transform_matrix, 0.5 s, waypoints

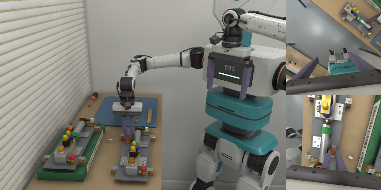R 475 -281 38, 0 0 -100, 71 -70 0, 17. L 290 79 324, 0 0 -100, 0 -100 0, 128. Base. Camera 1098 562 664, -60 -71 -37, -76 65 0
right matrix: 0.700 0.714 0.003 0.475 0.714 -0.700 0.003 -0.281 0.004 0.000 -1.000 0.038; gripper: 0.017
left matrix: 1.000 0.000 0.001 0.290 0.000 -1.000 -0.001 0.079 0.001 0.001 -1.000 0.324; gripper: 0.128
base: 0.000 0.000 0.000

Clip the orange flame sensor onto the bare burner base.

right matrix: 0.700 0.715 0.001 0.475 0.715 -0.700 0.000 -0.282 0.001 0.001 -1.000 0.021; gripper: 0.000
left matrix: 1.000 0.000 -0.001 0.291 0.000 -1.000 0.001 0.078 -0.001 -0.001 -1.000 0.324
